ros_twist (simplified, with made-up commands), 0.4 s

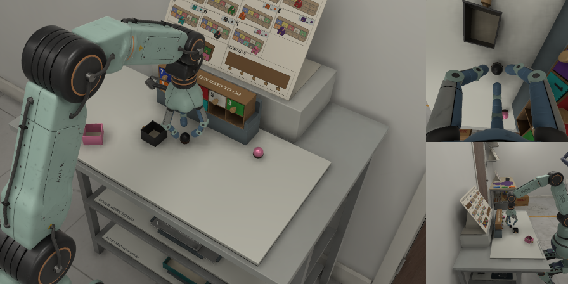R 455 37 856, 1 0 -100, 97 -24 1, 36, tips 0 -26 147, 22 13 147, -23 13 147. Base. Camera -250 -589 1732, 57 43 -70, 63 -78 3

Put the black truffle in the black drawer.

twist: {linear: {x: 0.001, y: 0.001, z: -0.046}, angular: {x: 0.00, y: 0.00, z: 0.00}}
gripper: {position: 0.017}
thumb: {thumb_x: 0.000, thumb_y: 0.020, thumb_z: 0.000}
index: {index_x: -0.018, index_y: -0.009, index_z: 0.000}
middle: {middle_x: 0.015, middle_y: -0.009, middle_z: 0.000}
cmd_vel: {linear: {x: 0.000, y: 0.000}, angular: {z: 0.000}}
